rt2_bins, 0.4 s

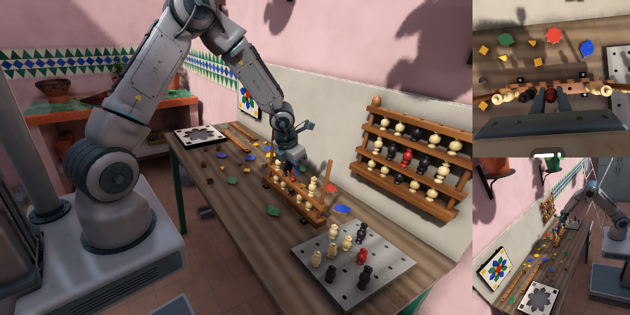R 612 -34 128, 35 -4 -94, -11 -99 0, 21. Base. Camera 48 -505 564, 50 73 -48, 83 -56 1

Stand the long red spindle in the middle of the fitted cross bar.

0 128 128 120 128 128 128 254 128 128 128
